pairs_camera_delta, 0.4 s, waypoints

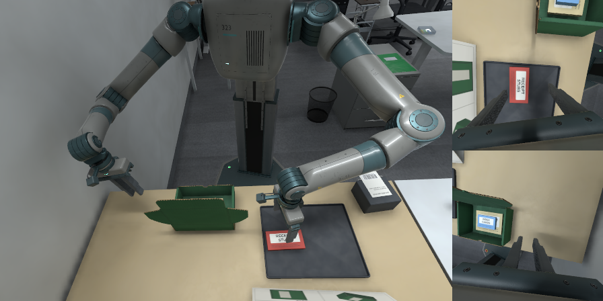R -340 155 851, 29 64 71, -96 17 24, 28. L 202 259 806, 9 66 75, -20 -72 66, 110. Base. Camera 883, -9 -66 -74

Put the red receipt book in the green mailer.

R: position x=+0 y=+0 z=+0 rotation rx=+0.0 ry=+0.0 rz=+0.0 | L: position x=+11 y=+24 z=-15 rotation rx=+0.4 ry=+7.0 rz=+7.6 | base forward=+0 left=+0 turn_left=+0.0
